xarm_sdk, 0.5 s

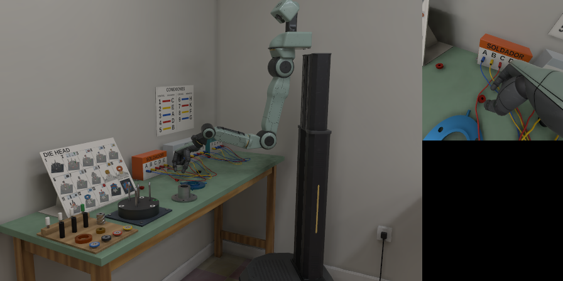R 640 90 64, 21 27 -94, 79 -62 0, 18, tips 19 30 149, 20 82 150, 8 53 89, -13 48 80. Base. Camera 557 2128 586, -4 -98 -18, -100 4 0
arm.set_servo_cartesian([640.1, 89.7, 64.4, -179.8, -19.8, 51.8])
arm.set_gripper_position(131)
arm.move_thumb(19.3, 30.4, 148.7)
arm.move_index(20.1, 82.0, 149.6)
arm.move_middle(7.9, 52.5, 89.5)
arm.move_ring(-13.4, 48.5, 79.8)
base.move(0.0, 0.0, 0.0)

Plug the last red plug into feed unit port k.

arm.set_servo_cartesian([643.6, 93.4, 52.0, -179.8, -19.8, 53.4])
arm.set_gripper_position(139)
arm.move_thumb(19.7, 29.9, 148.3)
arm.move_index(19.5, 83.2, 149.6)
arm.move_middle(7.9, 52.3, 89.6)
arm.move_ring(-13.4, 48.5, 80.7)
